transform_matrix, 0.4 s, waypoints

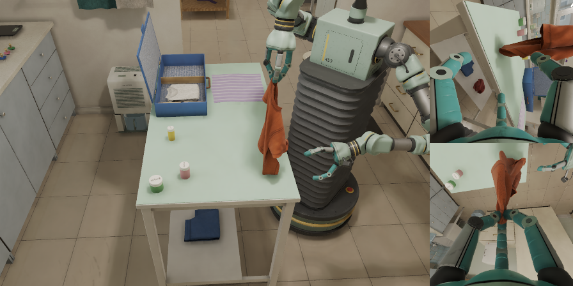R 629 3 1275, 26 9 -96, -8 99 7, 1, tips 0 -5 148, 9 6 148, -7 6 149. L 519 148 901, 66 -66 -35, 42 -6 90, 113, tips 0 64 147, 56 -32 147, -56 -32 147. Base. Camera 1491 515 1855, -56 -50 -66, -67 75 -1
right matrix: -0.963 -0.084 0.258 0.629 -0.061 0.994 0.094 0.003 -0.264 0.074 -0.962 1.275; gripper: 0.001; thumb: 0.000 -0.005 0.148; index: 0.009 0.006 0.148; middle: -0.007 0.006 0.149
left matrix: 0.619 0.421 0.663 0.519 0.750 -0.064 -0.659 0.148 -0.235 0.905 -0.355 0.901; gripper: 0.113; thumb: 0.000 0.064 0.147; index: 0.056 -0.032 0.147; middle: -0.056 -0.032 0.147
base: 0.000 0.000 0.000

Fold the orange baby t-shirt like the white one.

right matrix: -0.961 -0.084 0.263 0.626 -0.060 0.994 0.096 0.003 -0.269 0.077 -0.960 1.281; gripper: 0.029; thumb: 0.000 0.019 0.131; index: -0.020 -0.011 0.125; middle: 0.022 -0.012 0.124
left matrix: 0.559 0.500 0.661 0.542 0.729 0.083 -0.679 0.136 -0.394 0.862 -0.319 0.921; gripper: 0.110; thumb: 0.000 0.063 0.147; index: 0.054 -0.032 0.147; middle: -0.054 -0.031 0.147
